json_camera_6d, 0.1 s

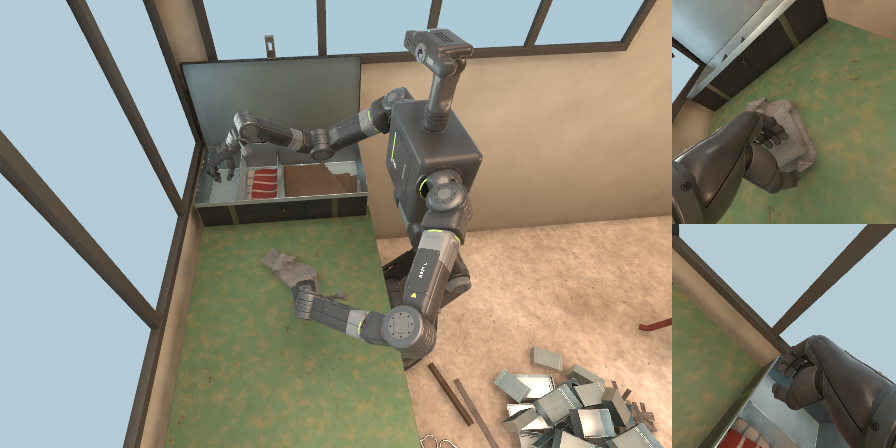R -396 -162 1266, -7 65 76, -95 19 -25, 17, tips 15 31 124, 21 63 125, 4 63 125, -13 63 122, -27 65 110. L -82 259 1190, 0 62 78, 23 76 -61, 51, tips 15 -14 125, 21 -80 125, 4 -80 125, -13 -80 122, -28 -82 109. Base. Camera 1933, 0 -64 -77
{"right": {"position": [-0.396, -0.162, 1.266], "rotation": [0.300, 0.736, -0.607, -0.951, 0.186, -0.245], "gripper": 0.017, "thumb": [0.015, 0.031, 0.124], "index": [0.021, 0.063, 0.125], "middle": [0.004, 0.063, 0.125], "ring": [-0.013, 0.063, 0.122], "little": [-0.027, 0.065, 0.110]}, "left": {"position": [-0.082, 0.259, 1.190], "rotation": [0.974, -0.181, 0.138, 0.228, 0.762, -0.606], "gripper": 0.051, "thumb": [0.015, -0.014, 0.125], "index": [0.021, -0.080, 0.125], "middle": [0.004, -0.080, 0.125], "ring": [-0.013, -0.080, 0.122], "little": [-0.028, -0.082, 0.109]}, "base": [0.000, 0.000, 0.000]}

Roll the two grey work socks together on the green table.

{"right": {"position": [-0.396, -0.162, 1.266], "rotation": [0.300, 0.735, -0.608, -0.951, 0.186, -0.245], "gripper": 0.017, "thumb": [0.015, 0.031, 0.124], "index": [0.021, 0.063, 0.125], "middle": [0.004, 0.064, 0.125], "ring": [-0.013, 0.063, 0.122], "little": [-0.027, 0.066, 0.110]}, "left": {"position": [-0.081, 0.274, 1.199], "rotation": [0.975, -0.176, 0.139, 0.224, 0.766, -0.603], "gripper": 0.051, "thumb": [0.015, -0.014, 0.125], "index": [0.021, -0.080, 0.125], "middle": [0.004, -0.080, 0.125], "ring": [-0.013, -0.081, 0.122], "little": [-0.028, -0.083, 0.109]}, "base": [0.000, 0.000, 0.000]}
